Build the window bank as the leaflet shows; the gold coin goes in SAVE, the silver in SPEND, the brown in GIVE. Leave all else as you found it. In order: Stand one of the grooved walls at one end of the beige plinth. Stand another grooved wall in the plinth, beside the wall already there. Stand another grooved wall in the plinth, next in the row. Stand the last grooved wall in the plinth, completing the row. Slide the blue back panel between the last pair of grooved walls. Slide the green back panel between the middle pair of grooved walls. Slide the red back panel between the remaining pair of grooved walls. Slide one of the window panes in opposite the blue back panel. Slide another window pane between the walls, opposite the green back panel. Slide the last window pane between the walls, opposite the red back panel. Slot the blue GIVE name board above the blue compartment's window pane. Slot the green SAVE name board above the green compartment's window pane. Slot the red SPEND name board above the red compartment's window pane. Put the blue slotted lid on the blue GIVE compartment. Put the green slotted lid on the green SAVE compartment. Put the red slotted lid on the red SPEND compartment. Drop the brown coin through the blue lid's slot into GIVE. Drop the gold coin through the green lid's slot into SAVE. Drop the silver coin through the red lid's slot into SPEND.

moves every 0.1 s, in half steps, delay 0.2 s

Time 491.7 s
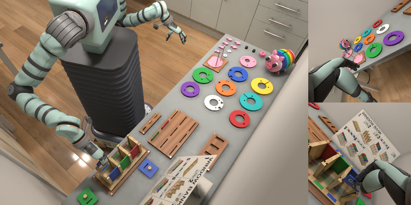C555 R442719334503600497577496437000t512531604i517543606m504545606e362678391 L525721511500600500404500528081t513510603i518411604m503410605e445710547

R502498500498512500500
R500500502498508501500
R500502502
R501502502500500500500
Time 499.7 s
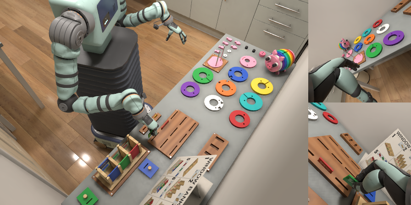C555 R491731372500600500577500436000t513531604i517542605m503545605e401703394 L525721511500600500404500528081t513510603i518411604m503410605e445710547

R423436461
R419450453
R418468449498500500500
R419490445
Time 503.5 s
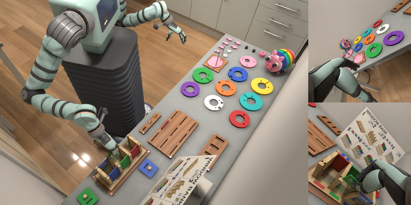C555 R452722346500600501570500429000t513531604i518542605m503546606e370687394 L525721511500600500404500528081t513510603i518411604m503410605e445710547

R500480502
R500478500
R500484500
R501490502
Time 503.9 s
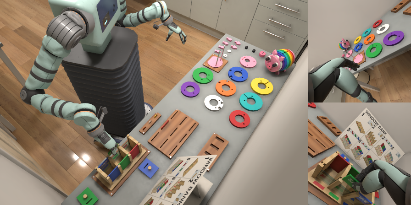C555 R452720346500600500570500429000t513531604i518542605m504545606e369687393 L525721511500600500404500528081t513510603i518411604m503410605e445710547

hold
hold
hold
R500500502492500500500
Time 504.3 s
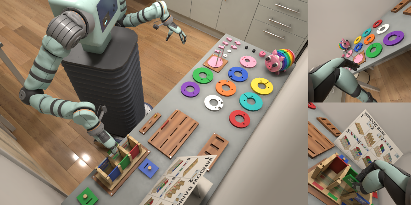C555 R452718346500600501570500429000t513531604i518542605m504545606e369686392 L525721511500600500404500528081t513510603i518411604m503410605e445710547

R499504504485502501500
R499504504485502502500
R501504502487502501500
R501504502492502500500
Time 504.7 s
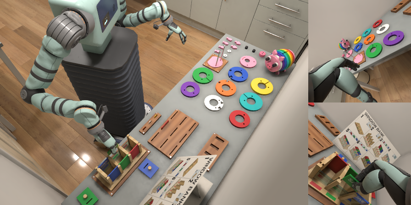C555 R452719346500600494569496428000t513531604i518542605m504545606e369687395 L525721511500600500404500528081t513510603i518411604m503410605e445710547

R501502502
R501502502
R500502500
R500504500
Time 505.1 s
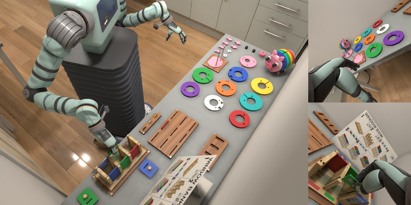C555 R452721346499599489569492428000t513531604i518542605m504545606e370689398 L525721511500600500404500528081t513510603i518411604m503410605e445710547

R500504502
hold
hold
hold
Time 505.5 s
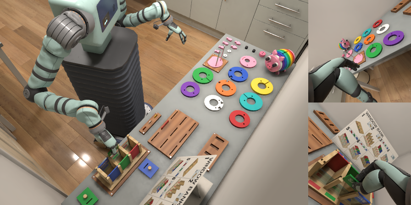C555 R452722346499599489569492428000t513531604i518542605m504545606e370690398 L525721511500600500404500528081t513510603i518411604m503410605e445710547

R502510500
R501520502
R500524502
R500522502
R500516502
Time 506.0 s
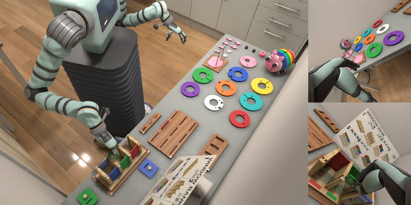C555 R452725346499599489569492428000t513531604i518542606m504545606e370691399 L525721511500600500404500528081t513510603i518411604m503410605e445710547

R502510500
R502506500
hold
R500498502
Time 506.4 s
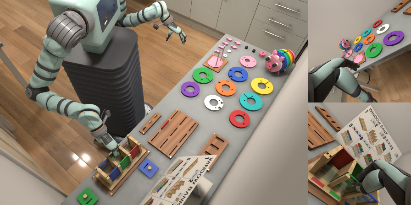C555 R452729346499599489569492428000t513531604i518542606m504545606e371692401 L525721511500600500404500528081t513510603i518411604m503410605e445710547

hold
Rt502508498i499497499
Rt501503500i500499500m500499500
R500496500t500499500i500501500m500501500
Rt500499500m500502500
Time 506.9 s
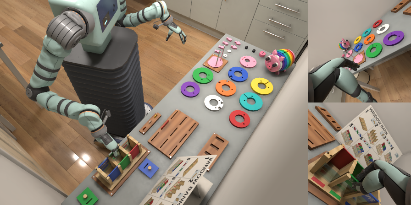C555 R452729346499599489569492428000t513531604i518543606m504545606e371692401 L525721511500600500404500528081t513510603i518411604m503410605e445710547

Rt500498499i500501500
Rt500498500i500502501m500503500
R501496502t500494500i500507500m500506500
Rt500494500i500511500m500506500
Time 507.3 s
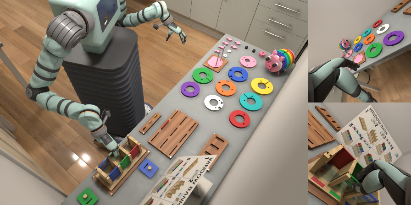C555 R452729345499599489569492428004t513529604i518545606m504547606e370691401 L525721511500600500404500528081t513510603i518411604m503410605e445710547

Rt500497500i500508499
hold
R500494500t500501500
R500476500
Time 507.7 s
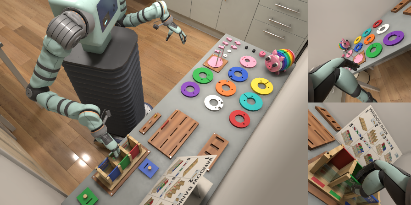C555 R452729346499599489569492428016t513524604i518554606m504553606e371692401 L525721511500600500404500528081t513510603i518411604m503410605e445710547

R501458502i500499500
R512448511502498500500
R526446521
R551458537502498500500
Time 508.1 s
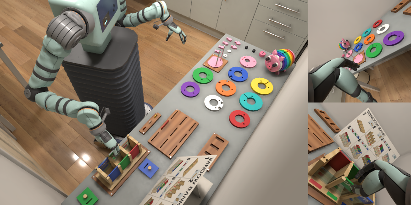C555 R452723346499599489569492428016t513525604i518554605m504553606e370691399 L525721511500600500404500528081t513510603i518411604m503410605e445710547

R573472553504496501500
R584490562506494499500
R585506564506492499500
R585514564508492500500
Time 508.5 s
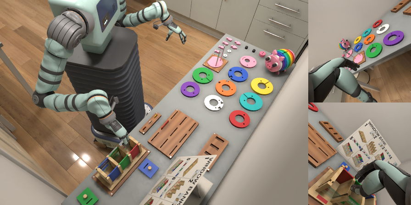C555 R465716355499600491571494429016t513525604i518553605m504553606e378694394 L525721511500600500404500528081t513510603i518411604m503410605e445710547

R583516566508492500500
R580518567506492499500
R580522567504494499500
R579528565504496499500
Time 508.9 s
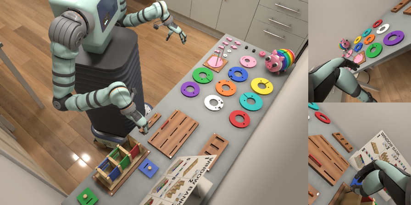C555 R483720370499600497575498434016t513525604i518553605m504553606e396702395 L525721511500600500404500528081t513510603i518411604m503410605e445710547

R573536561
R565552555502498499500
R555564546502496499500
R534570529e513500499
